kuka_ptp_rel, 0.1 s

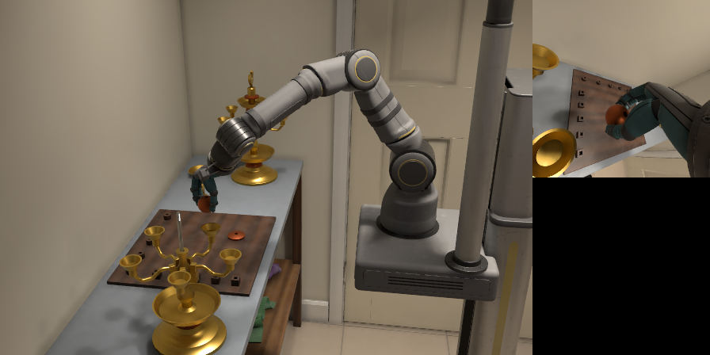R joints 1 26 40 93 -58 68 99, 515 156 234, 1 0 -100, 76 -65 0, 32, tips 13 17 104, 20 61 105, 5 62 105. Torso joints 490. Base. Camera 146 1336 857, 17 -89 -42, -98 -18 -2

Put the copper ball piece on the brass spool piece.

PTP_REL {A1 -0.86, A2 0.92, A3 2.07, A4 -3.20, A5 -0.42, A6 1.83, A7 -2.81}
GRIP(17.7)
